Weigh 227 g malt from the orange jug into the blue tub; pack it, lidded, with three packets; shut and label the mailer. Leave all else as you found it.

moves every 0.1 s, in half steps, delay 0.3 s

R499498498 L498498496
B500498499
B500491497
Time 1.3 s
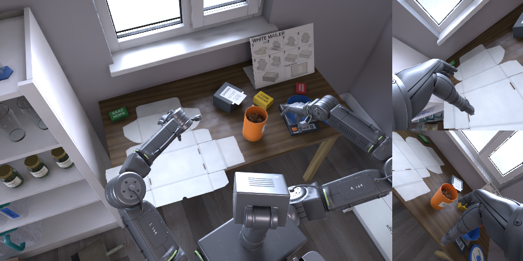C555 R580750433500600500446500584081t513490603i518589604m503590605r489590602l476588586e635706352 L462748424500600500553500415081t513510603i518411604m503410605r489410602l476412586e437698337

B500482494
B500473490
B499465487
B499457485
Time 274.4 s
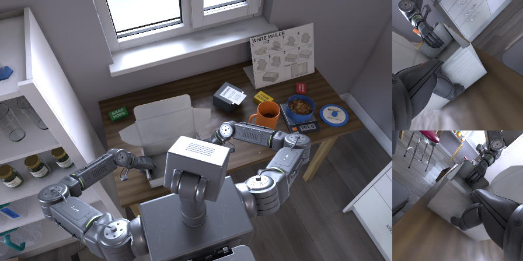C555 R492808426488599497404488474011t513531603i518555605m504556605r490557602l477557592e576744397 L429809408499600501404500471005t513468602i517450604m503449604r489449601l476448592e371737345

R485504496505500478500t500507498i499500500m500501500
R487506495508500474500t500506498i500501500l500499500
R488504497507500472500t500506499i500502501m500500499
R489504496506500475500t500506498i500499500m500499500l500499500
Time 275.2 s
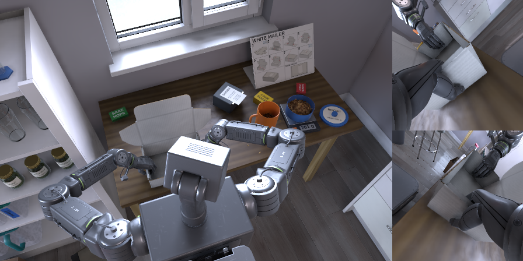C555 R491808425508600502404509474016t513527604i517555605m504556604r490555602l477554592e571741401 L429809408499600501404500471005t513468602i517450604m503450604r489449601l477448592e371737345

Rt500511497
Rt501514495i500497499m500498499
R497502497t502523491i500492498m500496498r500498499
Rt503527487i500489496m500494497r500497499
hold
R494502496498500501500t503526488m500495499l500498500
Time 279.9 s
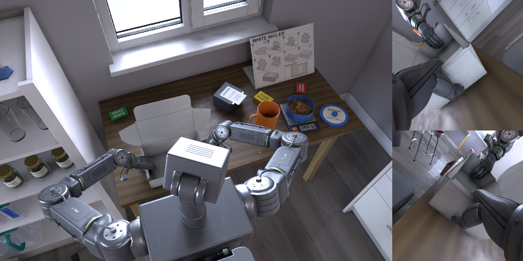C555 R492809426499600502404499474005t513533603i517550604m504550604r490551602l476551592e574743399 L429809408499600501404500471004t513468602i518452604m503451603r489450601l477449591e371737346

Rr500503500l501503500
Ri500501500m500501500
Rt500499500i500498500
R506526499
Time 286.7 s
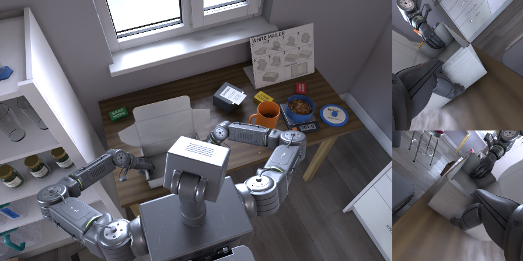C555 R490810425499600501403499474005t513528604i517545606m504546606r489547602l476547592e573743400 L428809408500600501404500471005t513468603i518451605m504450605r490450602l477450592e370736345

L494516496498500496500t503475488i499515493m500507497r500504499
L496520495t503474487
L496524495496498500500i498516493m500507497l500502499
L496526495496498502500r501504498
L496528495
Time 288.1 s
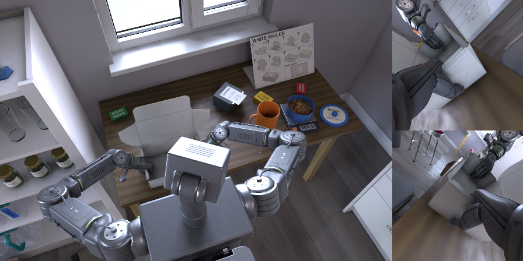C555 R490810425499600500403499474005t512528604i517545606m504546606r490546602l476547592e573743400 L428809407499600501404500472004t513468603i514452605m503451605r490451602l476451591e370736345

hold
L500500500
hold
hold
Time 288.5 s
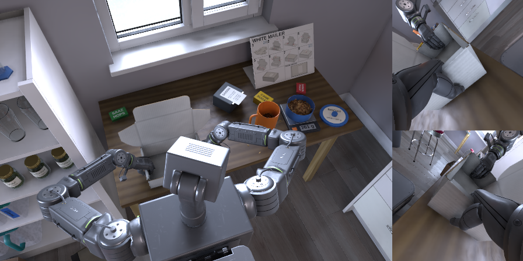C555 R490810425499600500403500474005t513528604i517545606m504546606r490546602l477547592e573743400 L428809407500600501404500472004t513468603i514452605m503451605r490451602l476451591e370736345

L502500499500500500500
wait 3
Lt502483493i502510496m500504498r500502499l501500500
Lt500497499i500502500m500501500r500501500l501500500
Rt501512496i500492497m500498499r500497498l499499500 Lt500501500i499499500m500499500r500499500l500499500
Lt500501500i499498500m500498500r500498500l500498500
Lt500501500m500498500r500497500l499497500
Rr501498499l501498499 Lt500502500i500498500m500497500r500497500l500497500
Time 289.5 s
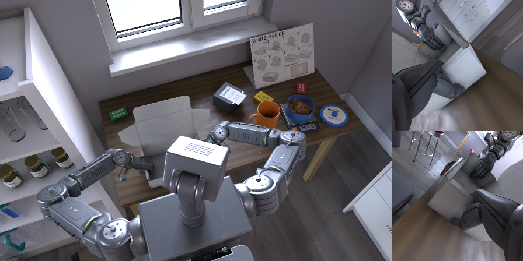C555 R490810425499600500403499474005t513528604i517545606m504546606r490546602l477547592e573743400 L428809407500600501404500473006t513469604i515451605m503451605r490451602l476451591e370736345

Lt500506500i500495500m500495500r500495500l500493500
Lt500507500i501495500m500496500
Lt500505500i502496500r500497500l501495500
Li503499500
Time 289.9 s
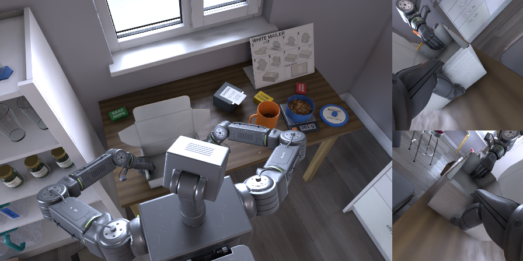C555 R490810425499600500403500474005t513528604i517545606m504546606r490547601l476546592e573743400 L428809407500600501404500472011t513472604i514448605m503448605r490447602l476448591e370736345

L499506498t500501501
L497524497497496499500
L495534498
L494534496
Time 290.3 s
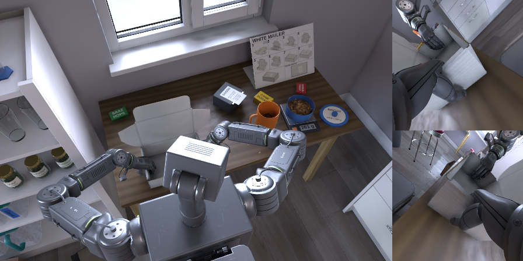C555 R490810425499600501403500474005t513528604i517545606m504546606r490547601l476546592e573743400 L428809407500600501404500472020t513477604i517444605m503444605r490444602l476442591e370736345

L493534494
hold
L493530494495498498500
hold
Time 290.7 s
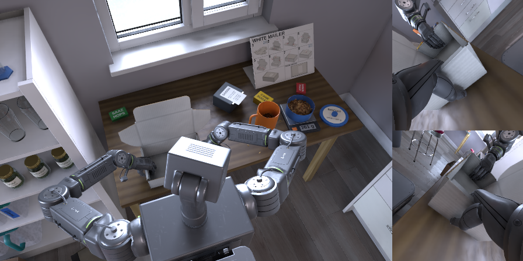C555 R490810425499600501404500474005t513528604i517546606m504547606r490547602l476547592e573743400 L428810408499600502404500471021t512478605i517444605m503444605r490444602l476442591e371737345

hold
L495518494
L496508495
L496506495
hold
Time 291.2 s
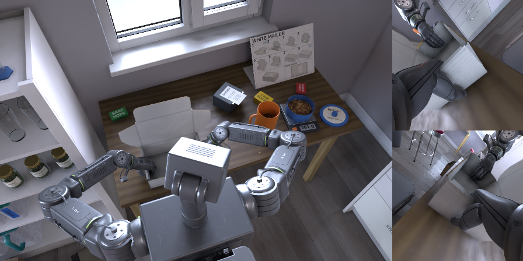C555 R490810425499600501404500474005t513528604i517546606m504547606r490547602l476547592e573743400 L428810408499600502404500471021t512478605i517444605m503444605r490444602l476442591e371737345

hold
hold
R500500500500500500500 L500500500500500500500
hold
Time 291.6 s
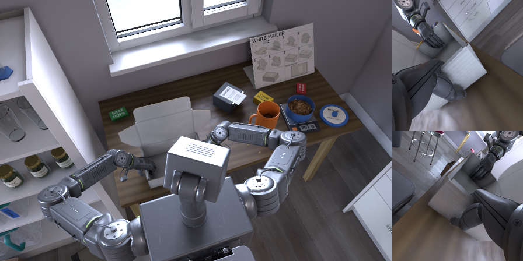C555 R490810425499600501404500474005t513528604i517546606m504547606r490547601l476547592e573743400 L428810408499600501404499471021t512478605i517444605m503444605r490444602l476442591e370737345

hold
hold
hold
R499498498500500500500 L499498498500500500500
hold
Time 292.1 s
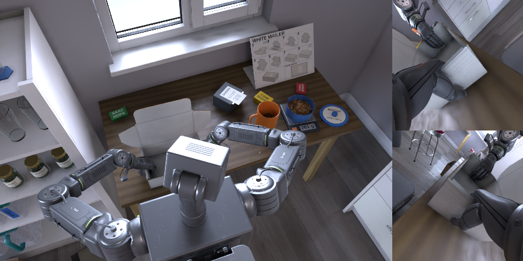C555 R490810425499600501404500473005t513528604i517545606m504547606r490547601l476546592e573743400 L428810408498600501404499471021t512478605i517444605m503444605r490444602l477442591e370737345

hold
hold
Rt500510497i500493498r500499499l501499500 L501500497t500501500i500498500m500498500r500498500l500498500
Rt500504499i500497499m500499500r500499500 Lt500507500i500493500m500492500r500492500l500493500
Rt500499500i500501500m500501500r500501500l500501500 Lt500511500i500489500m500488500r500490500l500489500
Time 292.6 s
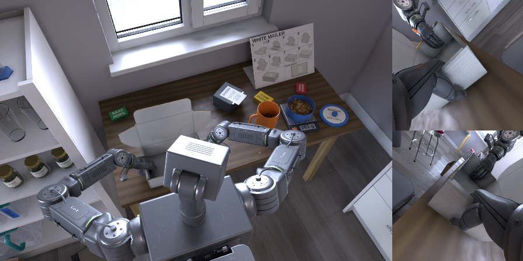C555 R490809425499600501404500473005t513528604i517545606m504547606r490547601l476546592e573742400 L428809408498600501404499471021t512478605i517444605m503444605r490444602l477442591e370736345

Rt500499500r500501500l499502500 Lr500491500
Rt500498500i500502500m500502500r500502500l500502500 Lm500495500
Rt500498500i500502500m500503500r500503500l500503500 Li500498500
Rt500495500i500507500m500506500r500506500l500505500
Rt500490500i500513499m500510499r500508500l500510500
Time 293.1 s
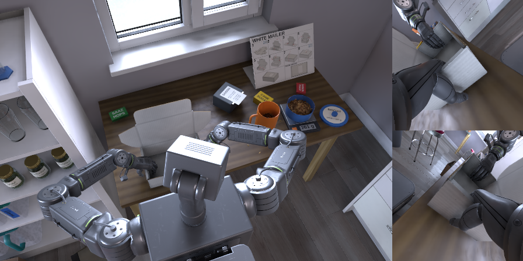C555 R490809425499600501404500473008t513526604i517547606m504547606r490548602l476547592e573742400 L428809408498600501404499471040t512487605i517434605m503434605r490434602l476432591e370736345

Rt500486500i500516499m500512499r500513501l500513500
Rt500488500i500514500m500514500l501515500
Rt500494500m500510500r500510500
Ri500504500r500507500l501507499
